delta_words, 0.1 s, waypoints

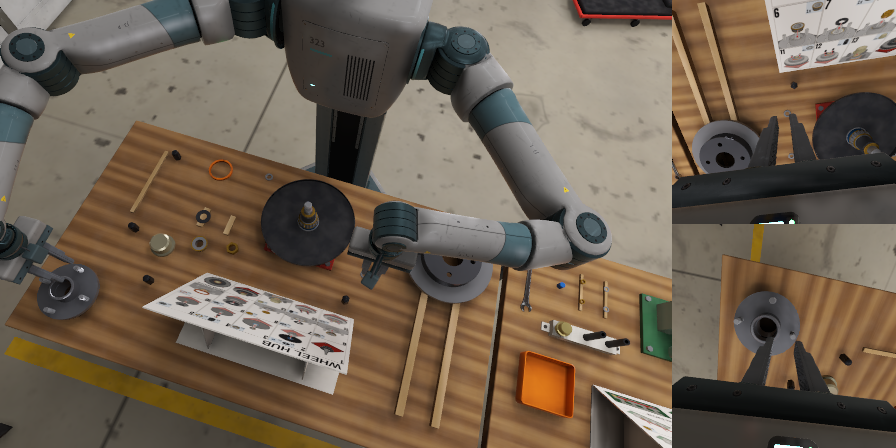R -601 924 262, 1 100 0, 24 -1 97, 35. L 135 841 248, 0 100 0, -96 0 29, 20. Base. Camera 1044, 6 92 39, 100 -6 0

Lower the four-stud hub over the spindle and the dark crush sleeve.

R left 60 down 10 near 18 cw 7 tipleft 1 L right 0 tipaway 0 B500501500
